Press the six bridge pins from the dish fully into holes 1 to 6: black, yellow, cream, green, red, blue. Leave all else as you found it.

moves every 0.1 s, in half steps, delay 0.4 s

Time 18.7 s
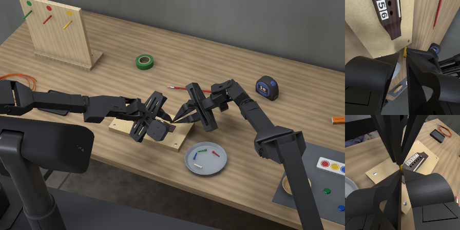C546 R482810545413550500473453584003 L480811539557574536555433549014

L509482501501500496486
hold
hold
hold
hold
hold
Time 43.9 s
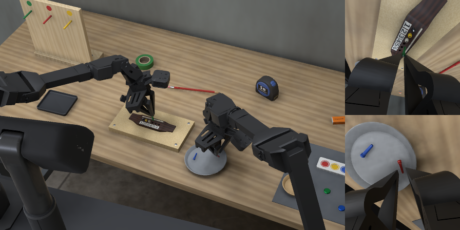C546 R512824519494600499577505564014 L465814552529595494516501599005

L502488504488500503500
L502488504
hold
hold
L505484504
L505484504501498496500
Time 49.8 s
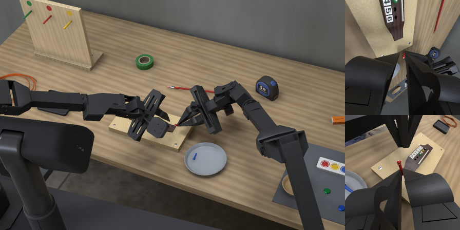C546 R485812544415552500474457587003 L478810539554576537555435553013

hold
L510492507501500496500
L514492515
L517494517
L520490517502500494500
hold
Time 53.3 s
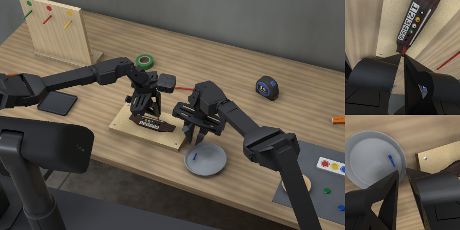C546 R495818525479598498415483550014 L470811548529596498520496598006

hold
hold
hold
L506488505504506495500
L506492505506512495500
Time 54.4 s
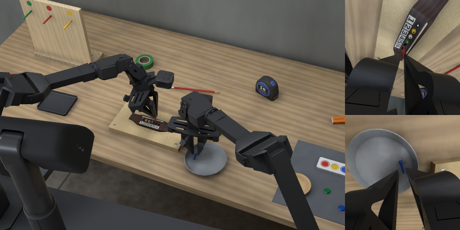C546 R496823521495600498410496542014 L468814551527596491520504598006

hold
hold
hold
R495490506505500504500 L503500500501494498500
R496490509 L502506497502490497500
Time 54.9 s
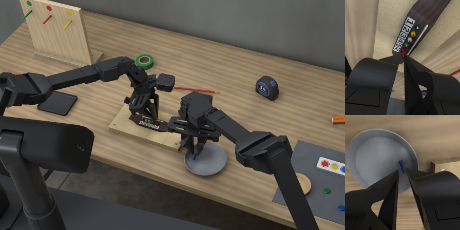C546 R496823521495600498410496542014 L467817550526596490521505598006

R496496509 L500516497503488500500
R498502506 L498524496502494501500
R498504503 L496528495500498503500
L493538493499500504500
L491546491497502508500
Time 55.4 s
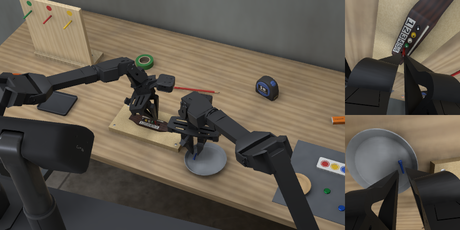C546 R496823522494600499410495542014 L467818551526596490519505598006

L489548492
L489544492496502509500
L490540490497502508500
L498516496499500502500
L506490499501500498500
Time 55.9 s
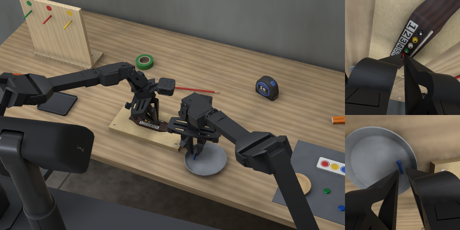C546 R496825522494600500410495542014 L468821550527596492515504599006

L507484500502500497500
L507482500
hold
hold
R499472504504500505500 L507482500502500497510
R498454506509502509500 L507482500502500497508
R500450507
R499446509
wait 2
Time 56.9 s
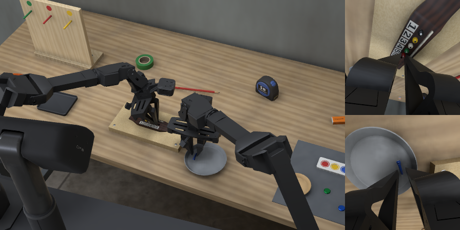C546 R495825522494600499410494542014 L468821550527596492515504599015

hold
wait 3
R496446509511500505486
hold
hold
hold
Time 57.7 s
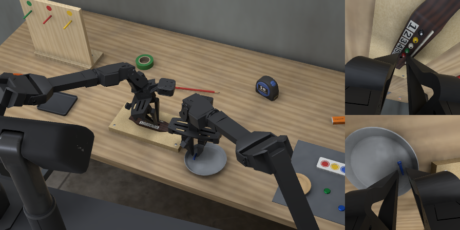C546 R496825522493600499410494543014 L468821550527596492516504599014

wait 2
R493430510 L509454504505500494500
R492420514510502510500 L512430504510500490500
R486424529504512528500 L515418496522506486500
R478434548495524551500 L523408485537516483500
R472436569486538574500 L531404471560530479500
R467440583478548588500 L538408461576544476500
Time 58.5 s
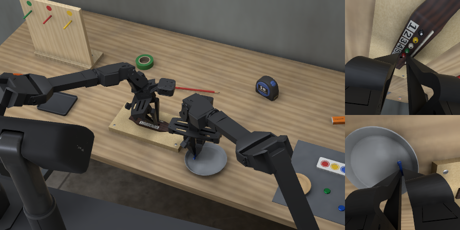C546 R496825522494600499410495543003 L468821550526596492515504599014

R463454589471552595500 L544410453585556475500
R460458592468552598500 L548410451587564472500
R460456589472548593500 L546416454577562472500
R465452583477540582500 L541426461567558472500
R466450567487530562500 L534436470551548478500
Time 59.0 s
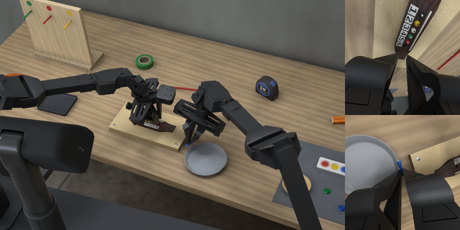C546 R491817530458590494426470560003 L471815547532594514530476592014

R469450549496518544500 L530442480538536481500
R478456531501510526500 L522446486523524485500
hold
L508450496508506489500
hold
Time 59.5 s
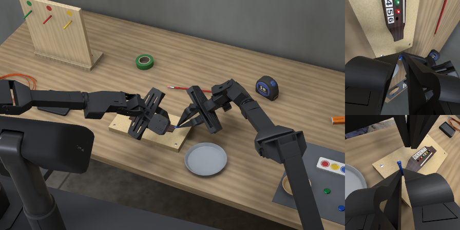C546 R485812544417555498468454583003 L478810539552577536553437557014

hold
hold
L511468505501500491500
L518486513502500494500
L520492517
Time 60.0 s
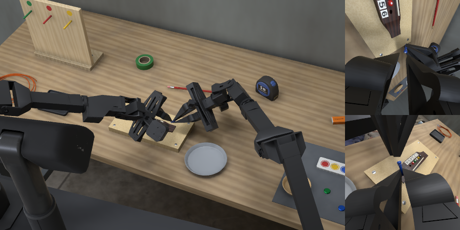C546 R482810546413549500473453584003 L479809538556574537556433548014

L520498517501500496500
L515496513
hold
hold
hold
hold
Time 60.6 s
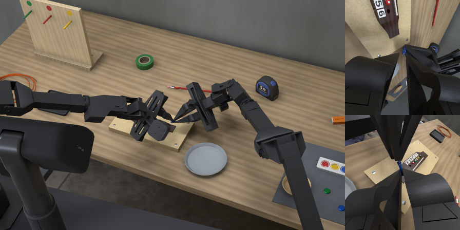C546 R482810546413549500473453584003 L481810539556574537556433548014

L509482504502500494486
hold
hold
hold
hold
hold
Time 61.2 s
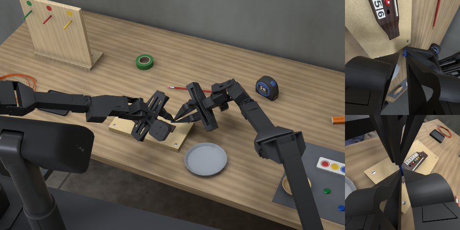C546 R482810546413549500473453584003 L481811540556574537556433548006

R497480508505502504511
hold
hold
R498480506
R504466505505500504500 L505470504499496494500
R511438505508500503500 L496444505494490491500
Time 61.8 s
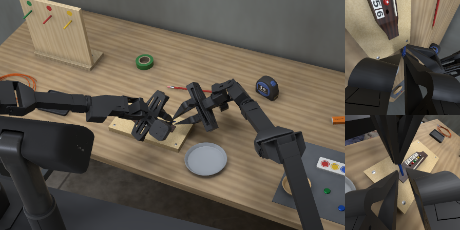C546 R482810546413549500473452584014 L481811540556574537556433548005

R529418504509500504500 L487442511476472495500
R551404505512498504500 L482456519453450503500
R573388506 L476464530431436510500
R585378505 L473474534415430512500
R588380505513500502540 L469494537409436516500
R583386501513500502540 L470498538412444513500
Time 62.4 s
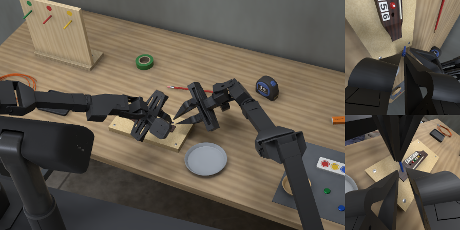C546 R484810546413549499473453584014 L480811540552577536554438557005

R570394499513500502534 L474502536429458510500
R555406496 L480510530450472508500
R538418495 L488510523470484503500
hold
hold
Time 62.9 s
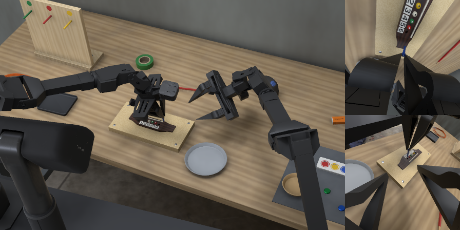C546 R499799547413549500472452583054 L473810546532594507525485596005

R505438496
hold
hold
L503486502497500500500
L500486503493498503500
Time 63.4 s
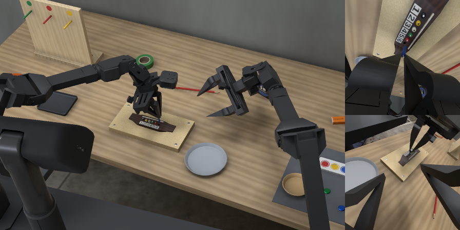C546 R505796546413549500473452583066 L471814549528596493515503599005

L500488503
L502488504497498500500
L505488504
hold
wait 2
L506482505504502495500
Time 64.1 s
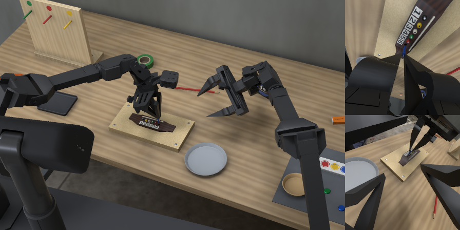C546 R505796546413549500473452583066 L470814549526596490515507599005

L509482504505504494500
L506488502504506495500
L504496501502504497500
L503506500500502500500
L501514498499500502500
L501514498
hold
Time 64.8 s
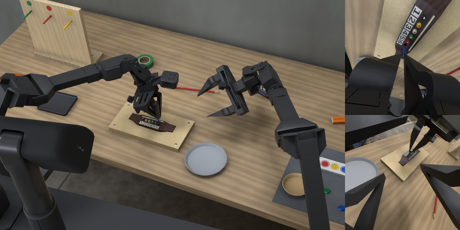C546 R505796546413549500473452583066 L470814549526596490516506598005

hold
hold
hold
L501500498501498498500
L498506499
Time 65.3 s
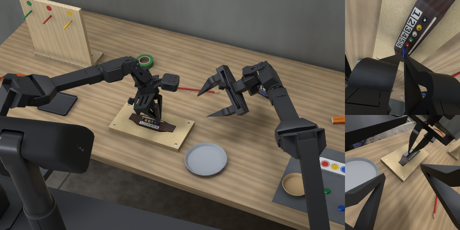C546 R505796546413549500473452583066 L470817549525596489517507598005

L497518498502496501500
L495528496500498503500
L494536495499498504500
L490546493498500506500
L489554492496500509500
L486558492
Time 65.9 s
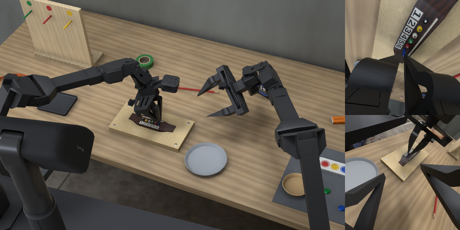C546 R505796546413549500473452583066 L470818549525596489516507598005

L486552492
L487544493496502509500
L495516496499502504500
L503490500501502498500
L504484501
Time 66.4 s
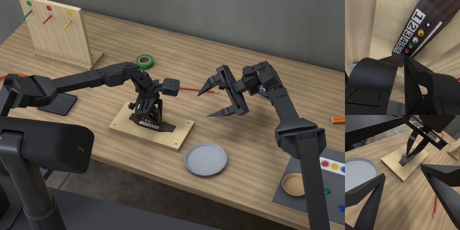C546 R505796546413549500473452583066 L470821549525596490515506599006

L504482501
hold
L504482501
L504482501502500497510
L504482501502500497508
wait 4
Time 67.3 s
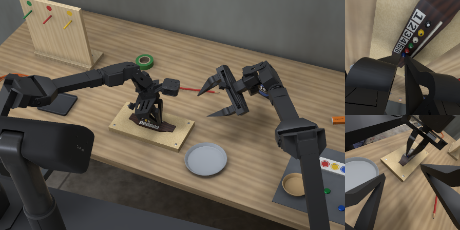C546 R505796546413549500473452583066 L470821549525596490515507599008

L509452504505500494500
L508422506507498490500
L499398509
L485378514505498489540
L464366523505500489540
L444370529507500490535
L441384527
L444404519504500491500
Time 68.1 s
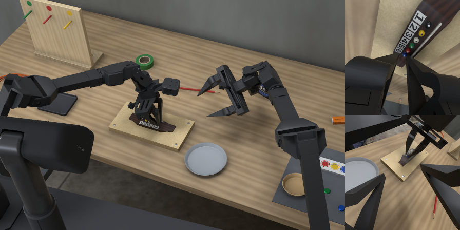C546 R505796546413549500473452583066 L470820549524597489515507599014

L462426512
L478440506
hold
L496452499
hold
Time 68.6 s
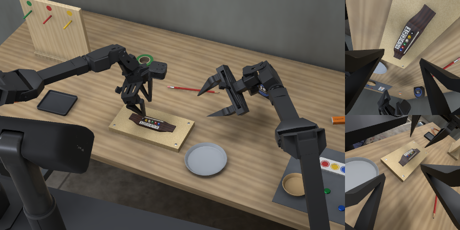C546 R505796546413549500473452583066 L461806553524596490515507599066

hold
hold
hold
hold
hold
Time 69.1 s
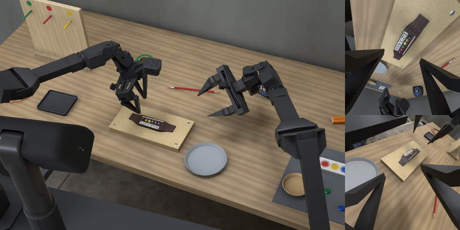C546 R505796546413549500473452583066 L458805554524596489515507599066

hold
hold
hold
hold
hold
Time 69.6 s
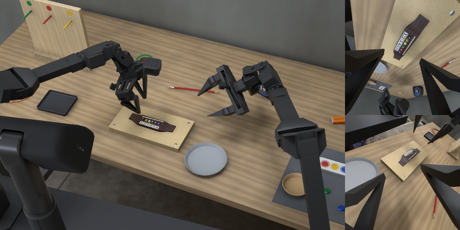C546 R505796546413549500473452583066 L458805554524596489515507599066

done
